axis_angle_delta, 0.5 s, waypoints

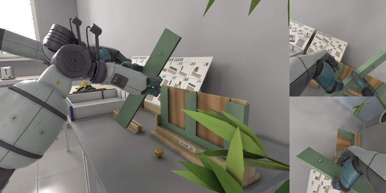R 653 -176 280, 81 58 0, 48 -67 -57, 48, tips 20 23 153, 29 91 154, 6 92 154. L 614 -83 283, 44 -63 -64, -84 -54 -4, 42, tips 21 -27 153, 30 -89 155, 6 -89 155. Base. Camera 347 -731 342, 45 87 -21, 88 -47 -4

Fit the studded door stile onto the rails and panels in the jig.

right position: 0.0 0.1 0.1; rotation: 0.68 0.23 -0.69 0.7; gripper: 3.4; thumb: 0.3 2.8 -0.6; index: 0.1 -1.7 -0.4; middle: 0.0 -1.0 -0.3
left position: -0.1 -1.7 -0.4; rotation: -0.92 -0.09 0.38 6.0; gripper: 4.1; thumb: 0.0 0.0 0.0; index: 0.0 0.1 0.0; middle: 0.0 0.0 0.0
base: 0.0 0.0 0.0
